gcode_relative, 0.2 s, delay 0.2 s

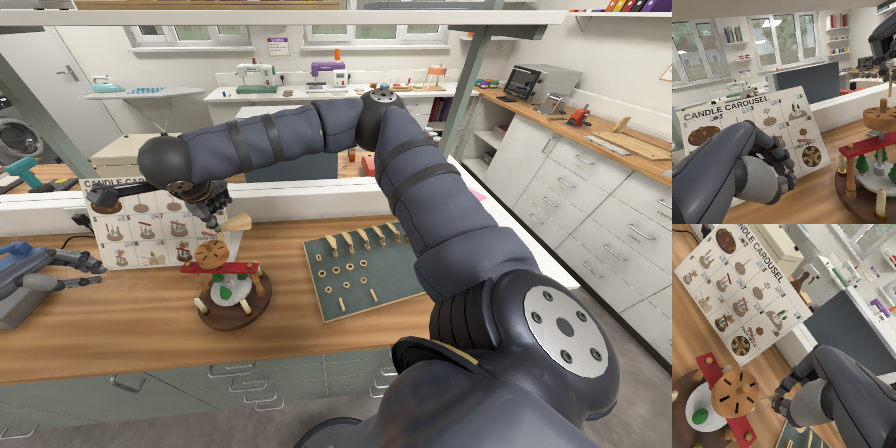R 569 -98 290, -3 -6 -100, 96 -27 -1, 0, tips 15 39 124, 17 53 126, 6 45 63, -10 42 56, -22 42 51. L 685 153 211, -9 -62 -78, -69 60 -40, 5, tips 15 -37 125, 21 -57 126, 4 -57 126, -12 -57 122, -28 -60 109. Base. Head -41 43. Camera 112 -54 637, 55 -48 -68, -66 -75 0

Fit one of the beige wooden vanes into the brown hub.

T1 G91 G1 X0.7 Y1.5 Z-8.3 A0.2 B0.1 C-0.2 S0.0
T2 G91 G1 X0.0 Y0.0 Z0.0 A0.0 B0.0 C0.0 S5.2
